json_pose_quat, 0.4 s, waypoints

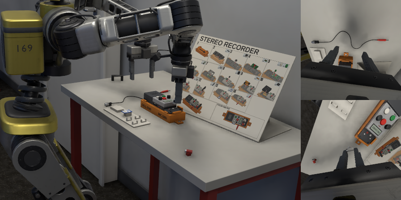R 423 -86 102, 0 0 -100, 46 89 0, 21. L 394 215 95, 1 -4 -100, 99 11 0, 72. Base. Camera -181 -1461 615, 33 89 -33, 94 -33 4
{"right": {"position": [0.423, -0.086, 0.102], "rotation": [0.000, -0.235, -0.972, 0.002], "gripper": 0.021}, "left": {"position": [0.394, 0.215, 0.095], "rotation": [0.016, 0.667, 0.745, -0.012], "gripper": 0.072}, "base": [0.000, 0.000, 0.000]}

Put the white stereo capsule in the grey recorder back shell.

{"right": {"position": [0.456, -0.022, 0.093], "rotation": [-0.002, -0.262, -0.965, -0.001], "gripper": 0.012}, "left": {"position": [0.384, 0.316, 0.083], "rotation": [0.007, 0.704, 0.710, -0.011]}}
